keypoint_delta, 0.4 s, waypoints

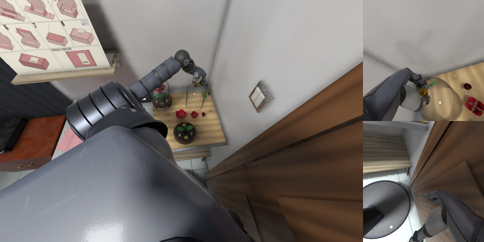R 183 730 -128, -34 90 -27, 60 43 68, 96, tips 15 -12 123, 21 106 124, 4 106 125, -13 107 122, -28 104 102. L 100 533 556, -1 100 0, -88 -1 -48, 14, tips 15 -32 124, 24 -59 125, 6 -62 125, -10 -42 56, -22 -42 51. Base. Head 51 60. Camera 1538, 0 87 50, 100 0 0

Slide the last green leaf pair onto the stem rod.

R500500500 L500500500496501497505501502t500503500i500497500m500497500r500500501l501500500 B500500500 E499500
